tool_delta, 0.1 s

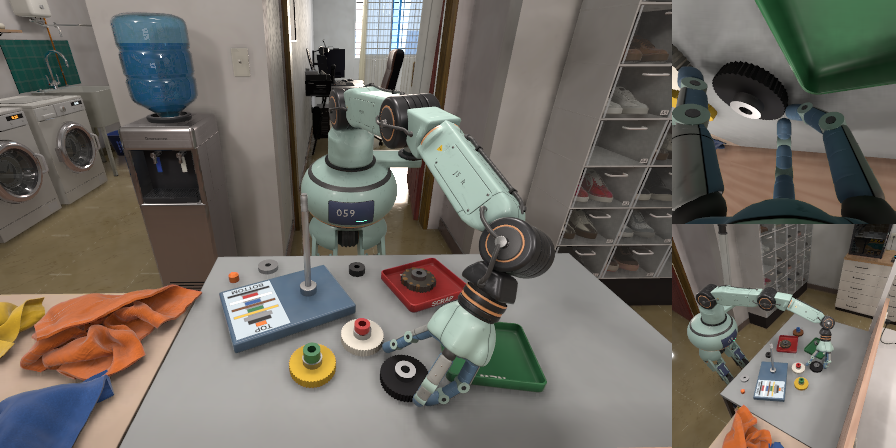R 129 462 339, -44 87 -22, 44 0 -90, 63, tips 0 -95 141, 10 5 146, -10 6 147. Base. Camera 480, 0 46 89, 100 0 0

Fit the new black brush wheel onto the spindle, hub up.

R500500500500500500494t500503501i500500500m509494495 B500500500
